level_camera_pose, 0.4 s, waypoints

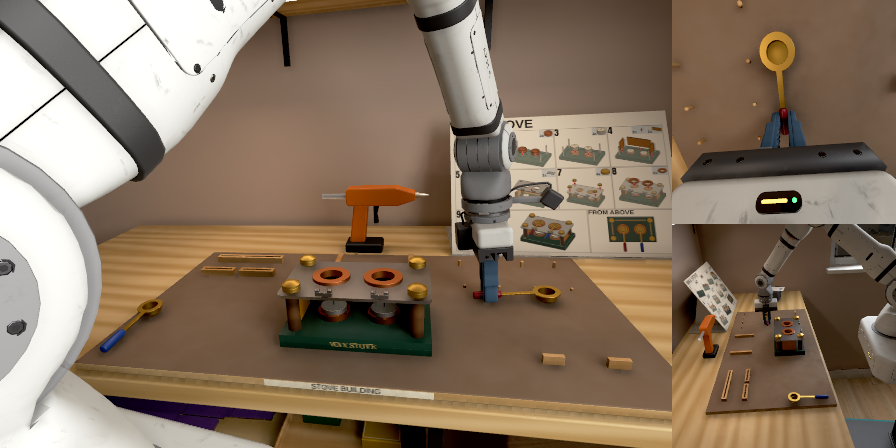R 222 303 567, 8 100 -2, -15 0 -99, 10. Base. Camera 329, -2 30 95, 100 6 0
R556576392508600498485500401010 B500500500

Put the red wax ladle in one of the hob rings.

R547554388507600499505499400000
